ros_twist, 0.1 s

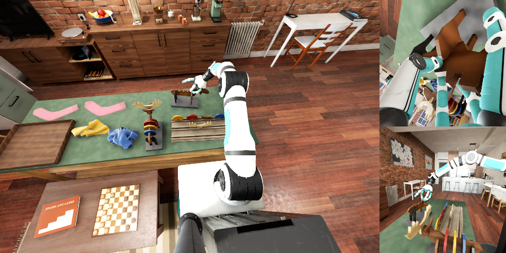R 809 70 166, 13 57 -81, -98 20 -1, 10, tips 0 -14 146, 89 -29 145, 5 10 146, -9 10 146, -89 -29 145. Camera 41 179 896, 51 -6 -86, -11 -99 0

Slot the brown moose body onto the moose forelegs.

twist: {linear: {x: -0.001, y: -0.004, z: 0.024}, angular: {x: 0.00, y: 0.00, z: 0.00}}
gripper: {position: 0.026}
thumb: {thumb_x: 0.000, thumb_y: -0.053, thumb_z: -0.001}
index: {index_x: 0.066, index_y: -0.020, index_z: -0.040}
middle: {middle_x: 0.040, middle_y: 0.047, middle_z: -0.003}
ring: {ring_x: -0.023, ring_y: 0.032, ring_z: 0.002}
little: {little_x: -0.066, little_y: -0.021, little_z: -0.041}
